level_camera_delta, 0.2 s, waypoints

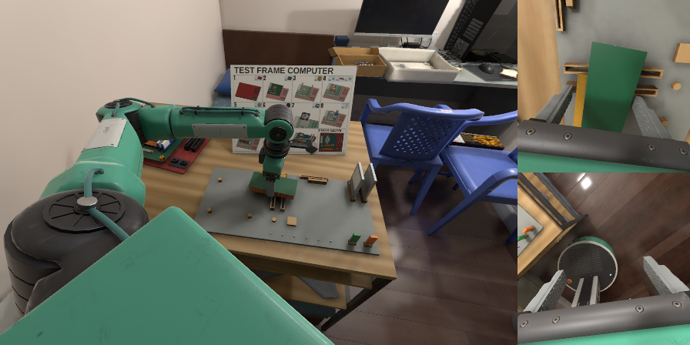R 430 289 66, 0 100 0, 77 0 -64, 110. L 46 523 449, 0 100 0, -27 0 -96, 86. Base. Head 40 47. Camera 572, 0 73 68, 100 0 0

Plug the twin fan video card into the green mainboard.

R500500500500500500500 L500505500
